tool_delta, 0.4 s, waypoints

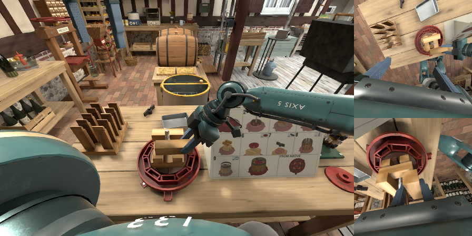R 25 346 280, -52 85 -3, 4 -1 -100, 34. L -173 64 356, 0 100 0, 88 0 -48, 110. Base. Head 29 40. Camera 531, 0 64 76, 100 0 0

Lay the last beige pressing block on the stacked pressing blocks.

R475493531500500500466 L500500500 B500500500
